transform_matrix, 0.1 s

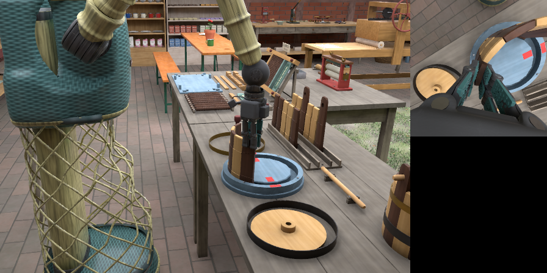R 613 -445 186, -1 0 -100, 65 76 -1, 13. Base. Camera 329 -1619 666, 10 93 -36, 99 -11 1
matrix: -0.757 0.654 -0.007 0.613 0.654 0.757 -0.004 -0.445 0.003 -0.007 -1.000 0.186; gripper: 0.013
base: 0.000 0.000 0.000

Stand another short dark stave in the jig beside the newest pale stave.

matrix: -0.757 0.653 -0.007 0.614 0.653 0.757 -0.004 -0.446 0.003 -0.007 -1.000 0.182; gripper: 0.000
